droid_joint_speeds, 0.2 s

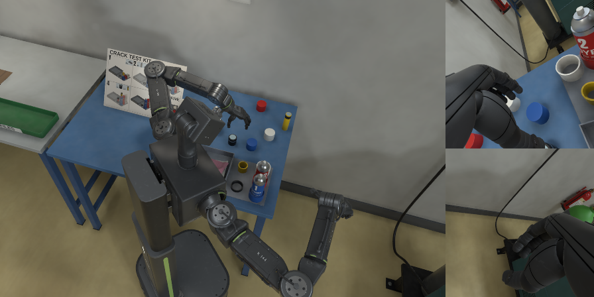R joints 100 83 -86 120 75 -72 39, 480 -348 213, 1 0 -100, 100 0 1, 27, tips 13 20 104, 17 59 105, 3 59 105, -10 59 102, -23 61 92. L joints 120 78 -107 140 82 -61 36, 398 201 198, 0 0 -100, -86 51 0, 64, tips 13 -1 105, 18 -78 106, 3 -78 106, -11 -78 102, -23 -78 90. Torso joints 695. Base. Camera -258 -655 1356, 36 52 -78, 86 -50 6

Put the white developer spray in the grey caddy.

[0.00, 0.00, 0.00, 0.00, 0.00, 0.00, 0.00, 0.67, 0.000, 0.000, 0.000, 0.000, 0.000, 0.000, 0.000, 0.000, 0.000, 0.000, 0.000, 0.000, 0.000, 0.000, 0.000, -0.06, 0.73, 0.10, -0.23, 0.29, -0.14, -0.93, 0.20, 0.000, 0.000, 0.000, 0.000, 0.000, 0.000, 0.000, 0.000, 0.000, 0.000, 0.000, 0.000, 0.000, 0.000, 0.000, 0.000, 0.000, 0.000, 0.00]
